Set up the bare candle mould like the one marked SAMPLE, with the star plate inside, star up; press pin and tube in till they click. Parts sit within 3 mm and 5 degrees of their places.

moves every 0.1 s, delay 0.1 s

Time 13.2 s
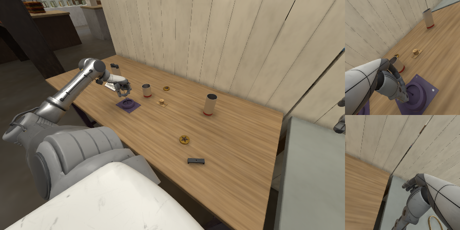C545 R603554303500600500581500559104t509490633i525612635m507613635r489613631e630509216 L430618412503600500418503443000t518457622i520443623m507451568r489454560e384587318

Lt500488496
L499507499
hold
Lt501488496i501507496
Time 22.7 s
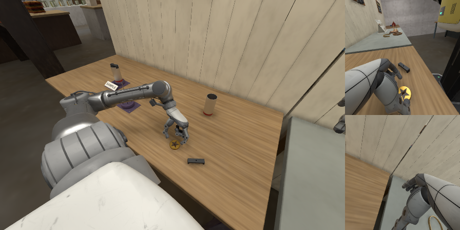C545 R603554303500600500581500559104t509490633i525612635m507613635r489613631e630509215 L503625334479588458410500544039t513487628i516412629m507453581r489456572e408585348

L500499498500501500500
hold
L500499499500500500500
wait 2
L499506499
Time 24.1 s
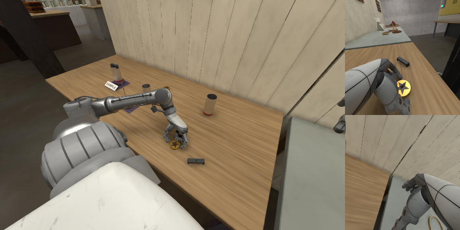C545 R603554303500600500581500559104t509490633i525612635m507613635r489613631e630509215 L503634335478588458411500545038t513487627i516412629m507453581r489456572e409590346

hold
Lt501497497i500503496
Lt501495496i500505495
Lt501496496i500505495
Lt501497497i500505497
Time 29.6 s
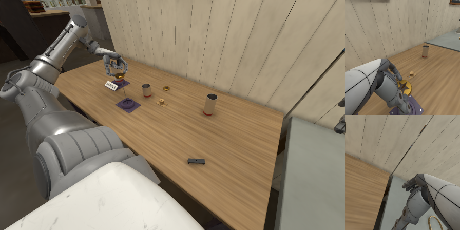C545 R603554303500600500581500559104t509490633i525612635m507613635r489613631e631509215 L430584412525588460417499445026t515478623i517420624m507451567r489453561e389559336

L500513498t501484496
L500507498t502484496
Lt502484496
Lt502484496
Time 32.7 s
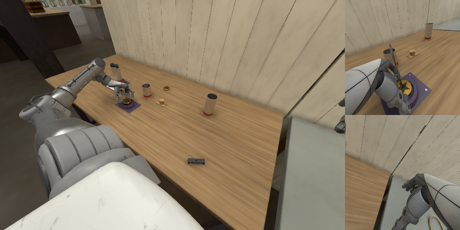C545 R603553303500600500581500559104t509490633i525612635m507613635r489613631e630509215 L430629411523590463417498445026t515478623i517420624m507451567r489453561e390579332

hold
hold
hold
Lt502492499i501508498
Lt500499500i500501500
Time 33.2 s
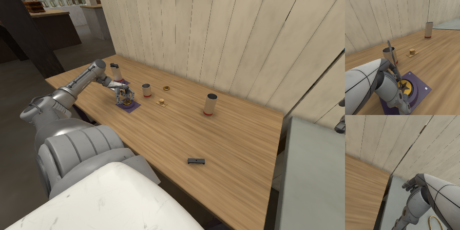C545 R603553303500600500581500559104t509490633i525612635m507613635r489613631e630509215 L430630411522590463417498444026t515478623i517420624m507451567r489453561e390580331

Lt500501500i500499500
hold
L500499499t500503500i500497500m500501503r500501502
Lt499504501i499496501m500502507r500502505
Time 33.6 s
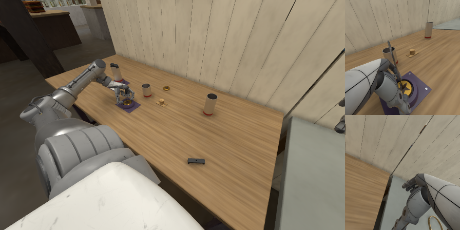C545 R603553303500600500581500559104t509490633i525612635m507613635r489613631e630509215 L430629411522590463417498444027t515479623i517420624m507451568r489453561e390580331

Lm500502508r500501506
Lm500501508r500501506
L500494498r500501505
L500485498t500502500i500498500
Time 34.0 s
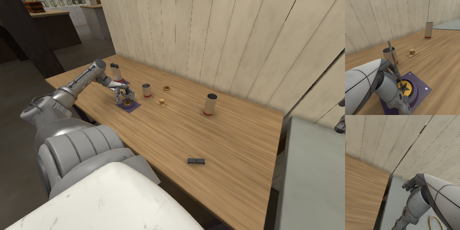C545 R603553303500600500581500559104t509490633i525612635m507613635r489613631e630509215 L430629412522590463417498444030t514482624i516417625m507454577r489455568e390580332

L499473499t500501500i500499500r500501502
L498462501m500499501e497479504
L498454502r500501501
L497449502m500500501
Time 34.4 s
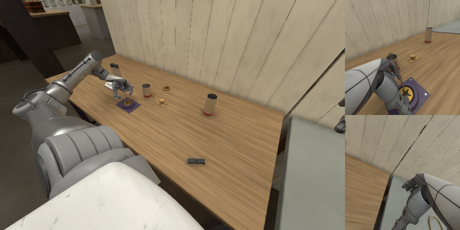C545 R603553303500600500581500559104t509490633i525612635m507613635r489613631e630509215 L429617412522590464417498444032t514483624i516416625m507453579r489456570e389575332

L497449503m500500501r500500501
L497452503
L497459502
L498470501
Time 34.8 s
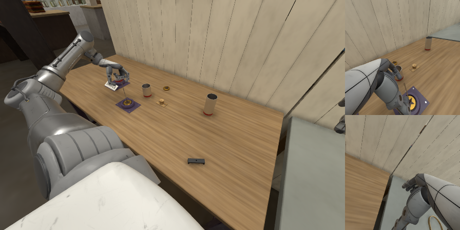C545 R603554303500600500581500559104t509490633i525612635m507613635r489613631e630509215 L428596414522590464417498444033t514483624i516416625m507453580r489457571e389565334

L499482500e503488506
L500492499e502493504
Le501496502
hold
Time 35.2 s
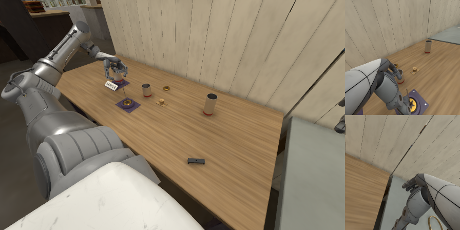C545 R603553303500600500581500559104t509490633i525612635m507613635r489613631e630509215 L427590414522590463417498444033t514483624i516416625m507453580r489457571e389561336

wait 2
Lt500500501i500499502m500500501
Lt499505505i501493506m499499512
Lt497514510i503483510m498486536
Lt496521509i508477508m499454551
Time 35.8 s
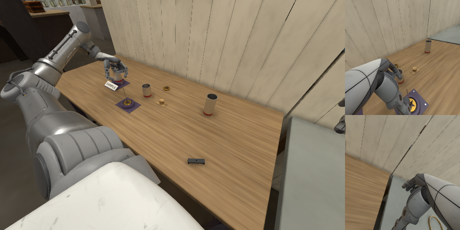C545 R603554303500600500581500559104t509490633i525612635m507613635r489613631e630509215 L427590414522590463417498445038t513486627i517410630m506453588r489457571e389560336

Lt496521504i508482503m501440540
Li506492500m502455517
Lt499506499i502498500m502474502
Li501497499
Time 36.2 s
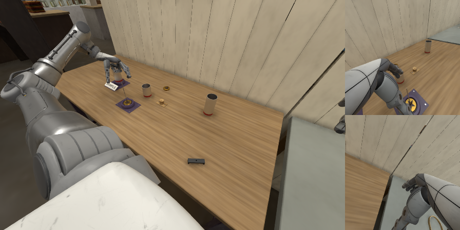C545 R603554303500600500581500559104t509490633i525612635m507613635r489613631e630509215 L427590414522590463417498445100t509509633i525390636m507395635r489457571e389560336

hold
L501493498t501495501i500501500m500505500
L503483498501502500500t501493501i500503500m500505500
L515481496502504500500i500502500m500505500
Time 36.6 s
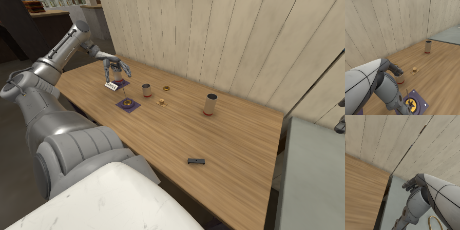C545 R603554303500600500581500559104t509490633i525612635m507613635r489613631e631509215 L428588414522590463417498445099t509507634i525392636m507391635r489457571e389560336

L532486492502507500500t501497500i500498499m500504500
L545494489503509500500
L551500489504511499500
L553503489505513499500t500498500i501493498m500501500e508499509
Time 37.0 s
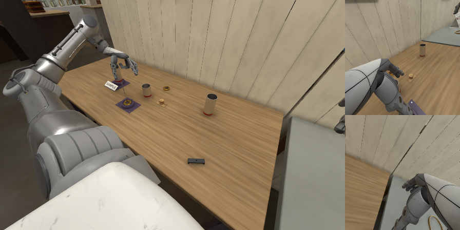C545 R603554303500600500581500559104t509490633i525612635m507613635r489613631e630509215 L442584411518592465411500455090t510502634i525397637m507395635r489457571e390559338

L554504488506515499500t500490501i500497499m500505500r500500498
L553504487506516499500t500500499i501494498m500501500r499500500
L553504488506517498500t500502499i500497498r500500501
L552504489507517498500t499505499i501496498r500500501
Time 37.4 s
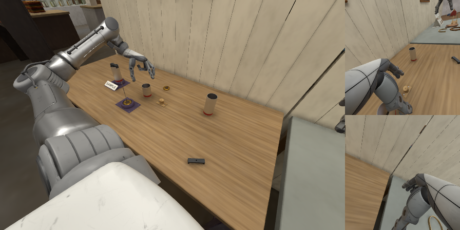C545 R603553303500600500581500559104t509490633i525612635m507613635r489613631e630509215 L465586407510594469403503477085t511498634i525396637m507398635r489457571e395557343

L552504489507517498500i501496498m500499500e520490520
L551503488507517498500
L549503488507517498500
L549503488507517498500t500494501i500493498m500502500
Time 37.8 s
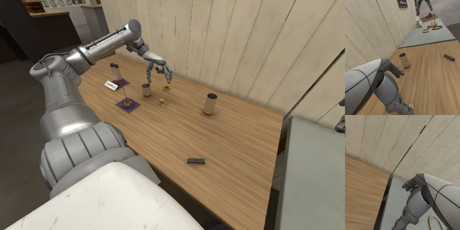C545 R603553303500600500581500559104t509490633i525612635m507613635r489613631e630509215 L487588403504597476400505503089t510501634i526397637m507397635r489457571e404553351

L550503489507518498500t500487501i500497499m500506500r500500497
L551504489507518498500t500501500i500494498m500499500r500500499
L552504488507517498500i500497498r500500501
L553504487507517498500r500500502
